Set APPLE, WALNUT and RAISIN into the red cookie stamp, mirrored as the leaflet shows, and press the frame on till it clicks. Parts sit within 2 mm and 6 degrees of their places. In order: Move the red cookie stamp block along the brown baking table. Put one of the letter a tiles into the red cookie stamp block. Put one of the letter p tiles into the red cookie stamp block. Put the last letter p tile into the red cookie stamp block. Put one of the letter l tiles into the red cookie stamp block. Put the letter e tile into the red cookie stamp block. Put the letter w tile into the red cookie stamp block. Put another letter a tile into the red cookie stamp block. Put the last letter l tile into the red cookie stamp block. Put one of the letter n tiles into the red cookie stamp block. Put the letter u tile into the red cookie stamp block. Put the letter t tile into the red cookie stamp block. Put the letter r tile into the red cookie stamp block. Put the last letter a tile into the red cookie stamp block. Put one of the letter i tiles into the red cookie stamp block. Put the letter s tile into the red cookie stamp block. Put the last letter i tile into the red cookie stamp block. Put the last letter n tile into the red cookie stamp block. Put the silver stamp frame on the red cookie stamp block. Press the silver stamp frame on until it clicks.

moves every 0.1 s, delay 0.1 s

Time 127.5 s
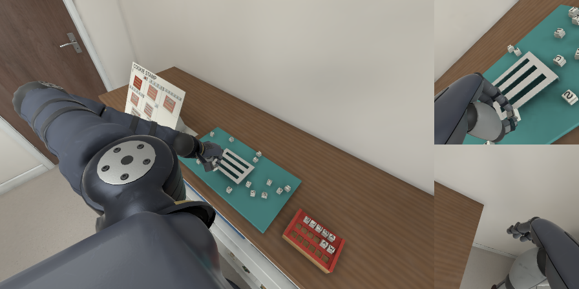C547 R621545250500600500585500552096t515488623i521606624m504606625r487607622l472604602e611530164 L501645361503600502425504434003t515466624i516442626m507455563r490458557l478459552e411556335 E559547

L556494482500497500500t502487496r499499499e561498554
L555495477500496500500e565506545
L553496473500496500500e568511536
L551496470501496500500
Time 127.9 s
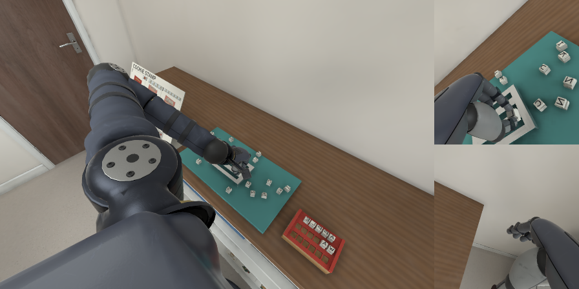C547 R621546250500600500585500552096t515488623i521606624m504606625r487607622l472604602e610530163 L525643352503600503429504430003t515466624i516442626m507455563r490458556l478458551e436556357 E559547

L549498466500496500500
L547498464500496500500
L544499461500496500500e578514504
L541499458501496500500e578514496
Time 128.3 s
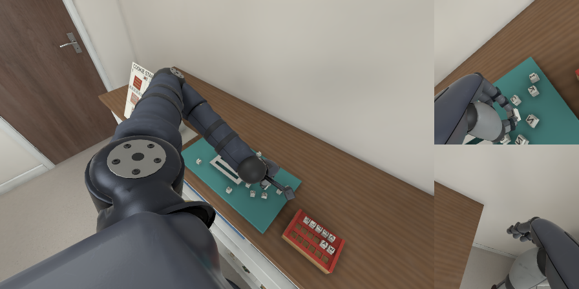C547 R621546250500600500585500552096t515488623i521606624m504606625r487607622l472604602e610530163 L547642337503600503433504426003t515466624i516442626m507455563r490457556l478458551e469563367 E559547

L539499455501497500500e573517488
L536500453500498500500e568518480
L534501452e565514474
L533502452e560510471
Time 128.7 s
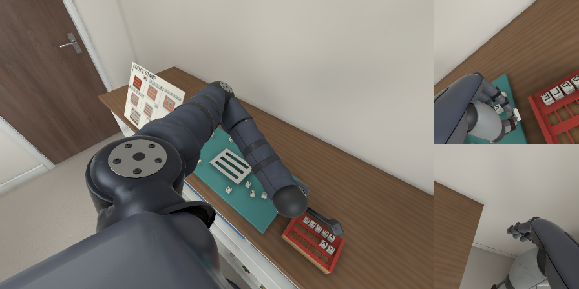C547 R621546250500600500585500552096t515488623i521606624m504606625r487607622l472604602e610530164 L564642317502600503437504423003t515466624i516442626m507455563r490457556l478458551e501570363 E559547

L530503458500501500500e548510471
L525504466500503500500e534509475
L518505476e522506483
L512505486500503499500
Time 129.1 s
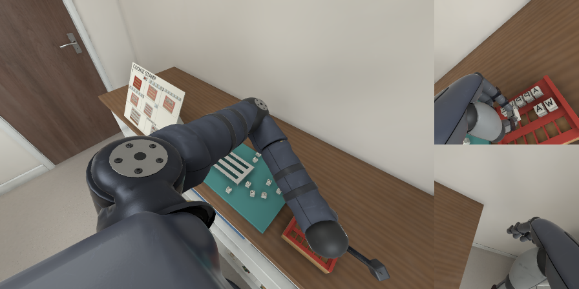C547 R621546250500600500585500552096t515488623i521606624m504606625r487607622l472604602e610530164 L576644300502600504435504424003t515466624i516442626m507455563r490457556l478458551e523575351 E559547

L506504494
L502503498499501500500
hold
hold
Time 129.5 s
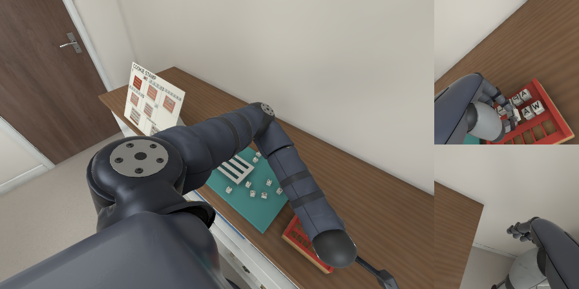C547 R621545250500600500585500552096t515488623i521606624m504606625r487607622l472604602e610530164 L579645297503600503433504426003t515466624i516442626m507455563r490457556l478458551e527576347 E559547

hold
L500504500500498500500
L500509500500497500500
L500509500
L500507500
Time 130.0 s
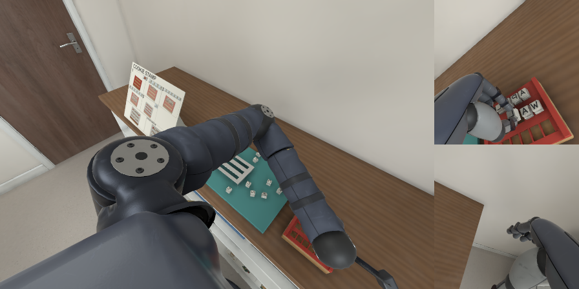C547 R621545250500600500585500552096t515488623i521606624m504606625r487607622l472604602e610530164 L579647297502600503435504424003t515466624i516442626m507455563r490457556l478458551e527578346 E559547

L500506500t503487496
L500504500
L499503501
L500504500
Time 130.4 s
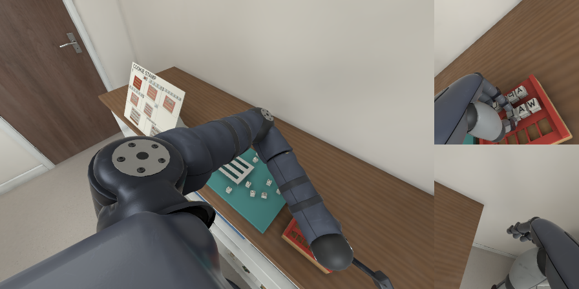C547 R621545250500600500585500552096t515488623i521606624m504606625r487607622l472604602e610530164 L579650297503600503435504424003t516466624i516442626m507455563r490457556l478458551e527579346 E559547

L500503500
hold
hold
Lt502490497i501509497
L500500500500499500500t500497499i500503499
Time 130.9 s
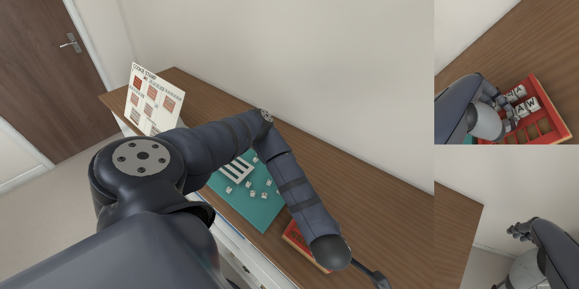C547 R621545250500600500585500552096t515488623i521606624m504606625r487607622l472604602e610530164 L579651298503600503435504424003t516466624i516442626m507455563r490457556l478458551e527580346 E559547

Lt500501500i500499500
Lt500502500i500498500
Lt500503500i500497500
L500501500t501504500i500496500
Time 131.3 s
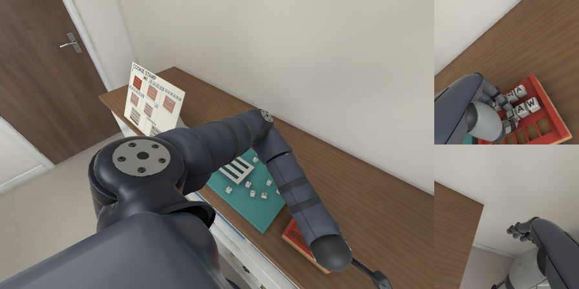C547 R621546250500600500585500552096t515488623i521606624m504606625r487607622l472604602e610530164 L579651298503600503436504423006t516468624i516440626m507455563r490457556l478458551e527580346 E559547

Lt501504500i500496500
Lt500503500
Lt499500500i499498500m500501502r500501501l500501501
hold
L500498500
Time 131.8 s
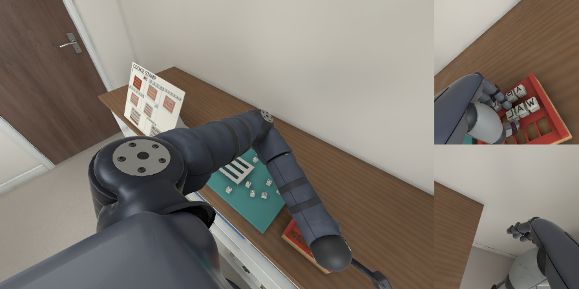C547 R621545250500600500585500552096t515488623i521606624m504606625r487607622l472604602e610530164 L579651298503600503436504423012t516472624i516436626m507455563r490458556l478459551e527580346 E559547

L500490500499500501500
L499482501497500502500m500500502r500500503l501500502e499487506
L495485505498499502500m500500505r500500504
L490492510499497501500m500500504r500501503l501501505
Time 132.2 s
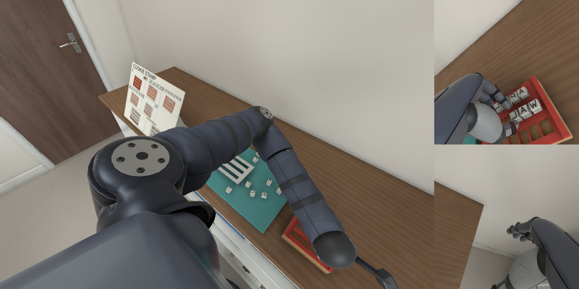C547 R621546250500600500585500552096t515488623i521606624m504606625r487607622l472604602e610530164 L579647298501600501436501423011t515471624i515435626m507456565r490459558l478459553e526578347 E559547

L481496517500494500500m500502504r501502504
L473497524500491500500m499502504l500500503
L466499531500488500500r500501503l500500502e470497520
L462499536500487500500l500500502e464494522
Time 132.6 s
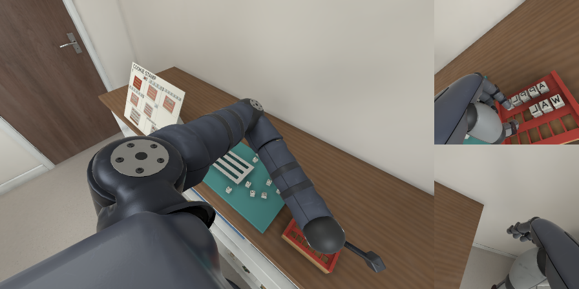C547 R621546250500600500585500552096t515488623i521606624m504606625r487607622l472604602e610530164 L571644305500600500443501418010t515471624i515435626m507458570r491461563l479460557e519576353 E559547

L459500538500486501500m500499502r500500502e458494522
L459501538500486501500r500499501e455493520
L459502537500486500500r500499501e453494516
L460504536500487500500m500499501e451494513
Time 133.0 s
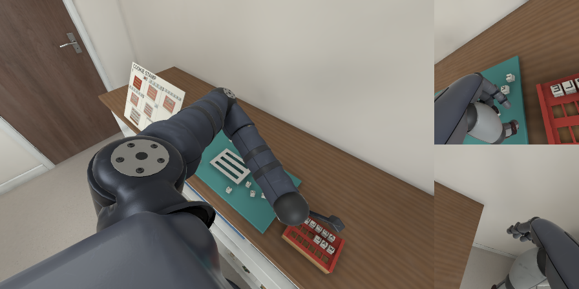C547 R621545250500600500585500552096t515488623i521606624m504606625r487607622l472604602e610530163 L553644321500600500461500408010t515471624i515435626m506458573r490461565l478460559e501574362 E559547

L465506532500488501500m500499501l500501500e457494509
L471507526500490501500e467494505
L481508518501493500500
L489509510501496500500
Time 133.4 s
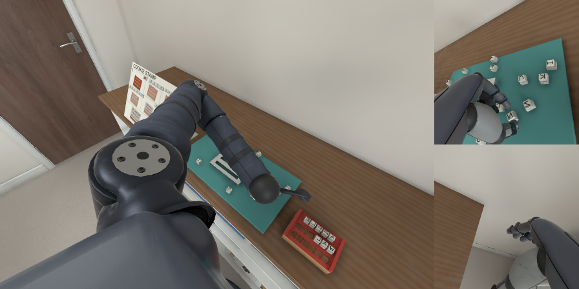C547 R621545250500600500585500552096t515488623i521606624m504606625r487607622l472604602e611530163 L538647335500600500479500402011t515471624i515435626m506457574r490460566l478461559e482571366 E559547

L495507505
L499504502
hold
hold
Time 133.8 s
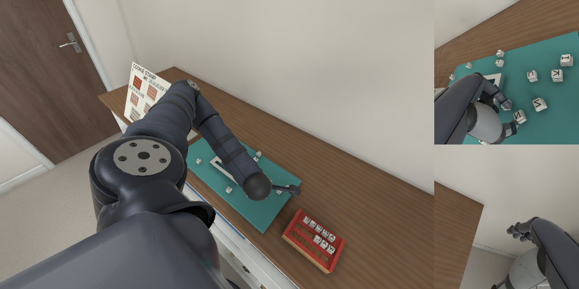C547 R621545250500600500585500552096t515488623i521606624m504606625r487607622l472604602e610530164 L534649338500600500482500402011t515471624i515435626m506457574r490460566l478461559e478571366 E559547

hold
L501505500
L501511500
L500512500
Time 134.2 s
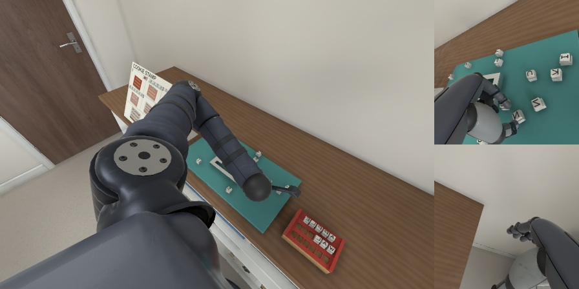C547 R621545250500600500585500552096t515488623i521606624m504606625r487607622l472604602e610530164 L535651338500600500482500402011t515471624i515435626m506457574r490460566l478461559e479571366 E559547

L500510500
L500507500
L500505500
hold
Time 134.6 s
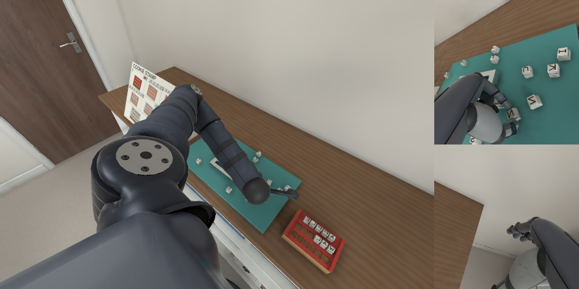C547 R621545250500600500585500552096t515488623i521606624m504606625r487607622l472604602e610530164 L535655338500600501482501402011t515471624i515435626m506457574r490460566l478461559e480574366 E559547

hold
Lt500496500i500506500
Lt499495500
Lt500495500i501507500
Lt500498500i501504499
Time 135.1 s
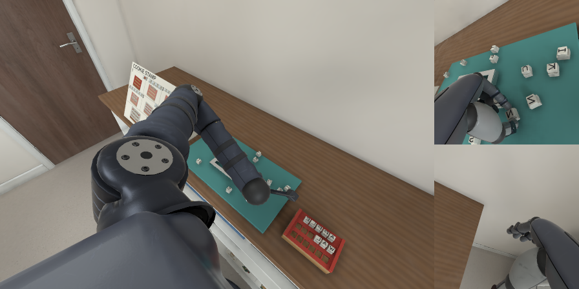C547 R621545250500600500585500552096t515488623i521606624m504606625r487607622l472604602e610530164 L535655338500600500482500402007t515469624i515438626m506457574r490460566l478461559e480574366 E559547

Lt501494498i501508497m500500499r500500499l501500499
Lt501493498i501509497m500500497r500500497l501499498
Lt501490497i501509497l501500497
Lm500500497r500500497
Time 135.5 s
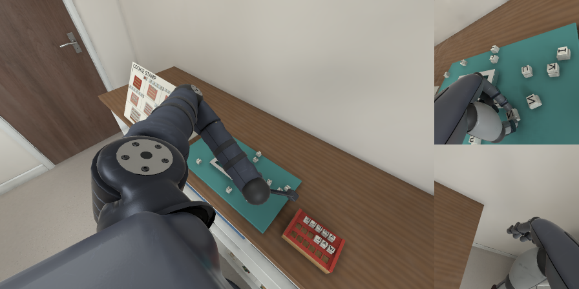C547 R621545250500600500585500552096t515488623i521606624m504606625r487607622l472604602e610530164 L535655338500600501482501402005t515468624i516441625m506456573r490460565l479461558e480574366 E559547

Lm500500497r500499498l500499498
Lt501492498i501507498m500500497r500499498
hold
L500499500t501490497i501509497m500500497r500499498l500499498
L500491500
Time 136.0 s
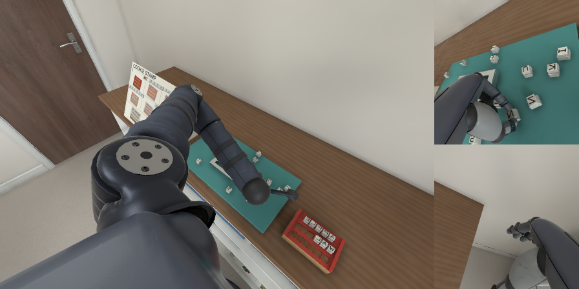C547 R621545250500600500585500552096t515488623i521606624m504606625r487607622l472604602e610530164 L535655338500600501482501402004t515467624i516442625m506456569r490459561l479460555e480574366 E559547

L500482500t502488497i502510497m500500497r500499498l500499498
L501480499502500499500t501487496i502512496m500500497r499499498l500500498
L505483495504501499500e510495501
L513485487503505500500i502513496m500499498r500499498l500500498
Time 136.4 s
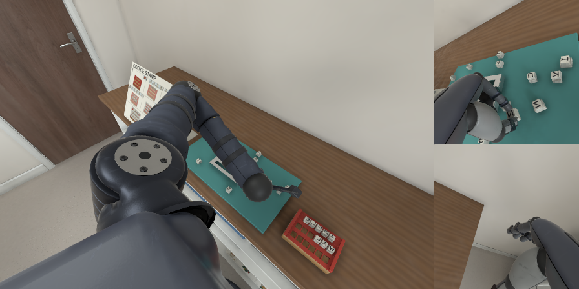C547 R621545250500600500585500552096t515488623i521606624m504606625r487607622l472604602e611530164 L535648338501600502482503402003t515466624i516442625m507456565r490458558l478459553e479572366 E559547

L522485480501509500500
L531488472500512500500
L536492466500514500500e544504491
L538495464500515500500e547503487
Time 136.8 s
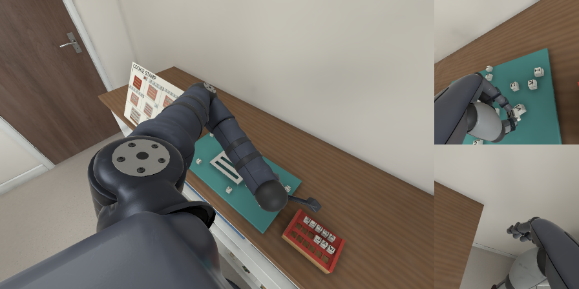C547 R621545250500600500585500552096t515488623i521606624m504606625r487607622l472604602e610530164 L546643328501600504468504405003t515466624i516442626m507455564r490457557l478459551e490572365 E559547

L539498464500516500500e544504484
L539500464500516500500e541504482
L537501464500515500500e538503482
L533502468500513499500e532503482
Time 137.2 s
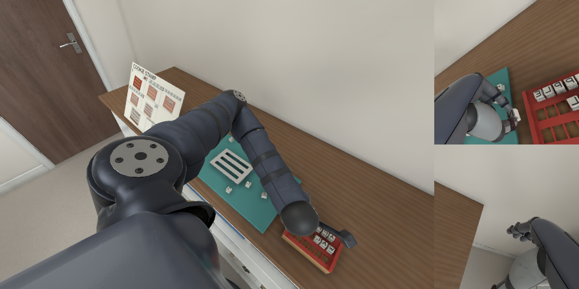C547 R621546250500600500585500552096t515488623i521606624m504606625r487607622l472604602e610530164 L564642312502600504446504416003t515466624i516442626m507455564r490457557l478459551e510574358 E559547

L528504474499511499500e524503484
L520505481499508500500t503487496m500500499r499500499l500499500
L512506489500505500500
L505505495500503499500
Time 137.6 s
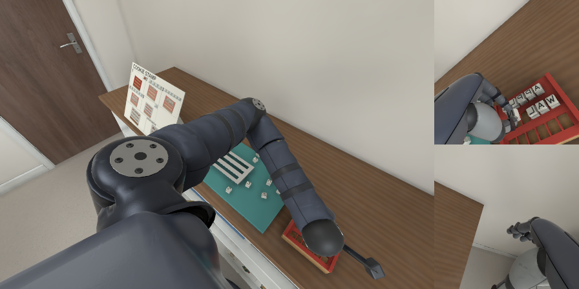C547 R621546250500600500585500552096t515488623i521606624m504606625r487607622l472604602e610530164 L575644302502600503434504425003t516466624i516442626m507455563r490457556l478458551e522576351 E559547

L501503498
hold
hold
hold
L500505501500501500500
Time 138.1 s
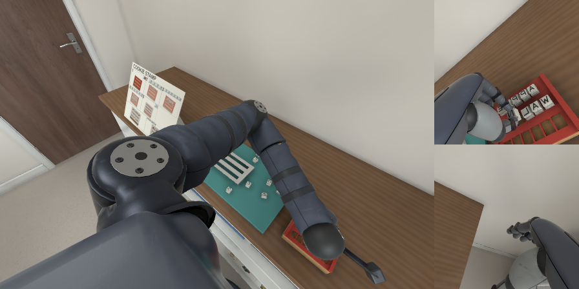C547 R621546250500600500585500552096t515488623i521606624m504606625r487607622l472604602e610530164 L576645301503600503433505426003t517466624i516442626m507455563r489457556l478458551e523577350 E559547

L499509502500503500500
L499509502
L499507500
L500505500
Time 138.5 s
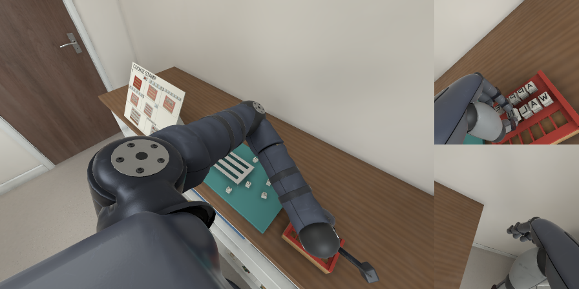C547 R621546250500600500585500552096t515488623i521606624m504606625r487607622l472604602e610530164 L576648301503600503431504428003t517466624i516442626m507455563r489457556l478458551e522578350 E559547

L500504500
L500504500
L500504500
hold
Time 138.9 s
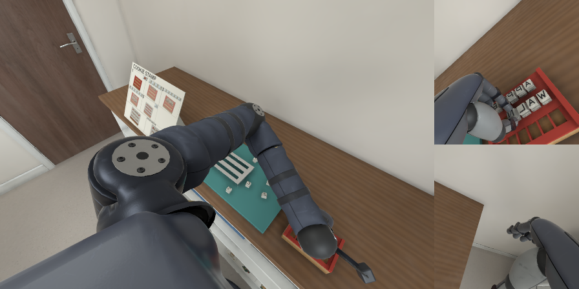C547 R621546250500600500585500552096t515488623i521606624m504606625r487607622l472604602e610530164 L576651301503600503431504428003t517466624i516442626m507455563r489457556l478458551e522579350 E559547

Lt501487496
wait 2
Lt500493498i501506498
Lt501500500i500501500
Lt500502500i500498500
Lt500503500i500497500
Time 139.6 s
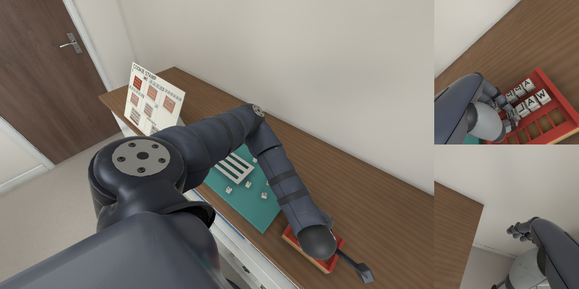C547 R621546250500600500585500552096t515488623i521606624m504606625r487607622l472604602e610530164 L576651301503600503431505428004t516467624i516442626m507455563r489457556l478458551e522579350 E559547

Lt500504500i500496500
Lt500504500i499494500m500500502r500501502l500501501
Lt499504500m500503504r500502504l501502505
Lt499500500i499498500m500500505r500501503l500501503
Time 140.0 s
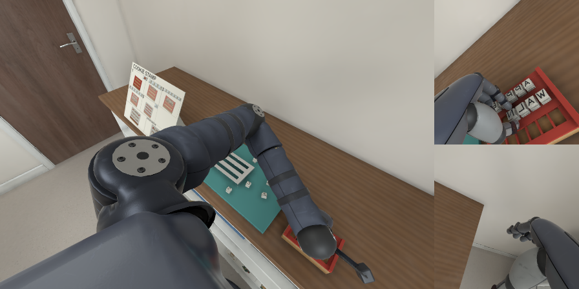C547 R621546250500600500585500552096t515488623i521606624m504606625r487607622l472604602e610530164 L576651301503600503431504428011t516472624i516436626m507455564r490458557l478458552e522579350 E559547

Lm500502506r500501506l501502505
Lm500500507l501501504
L500495500499500501500i500500499r500501505
L500486500497500503500m499499504e501488504
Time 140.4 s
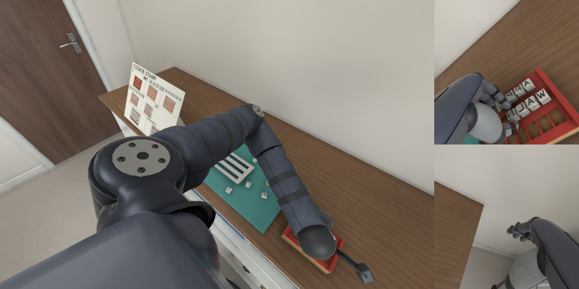C547 R621546250500600500585500552096t515488623i521606624m504606625r487607622l472604602e610530164 L575651301503600503431504428010t515471624i515435626m507457571r490459564l478461558e522579350 E559547

L499483504497499503500l500500502
L496488511
L490494521500498500500r500500501
L485497532500496500500
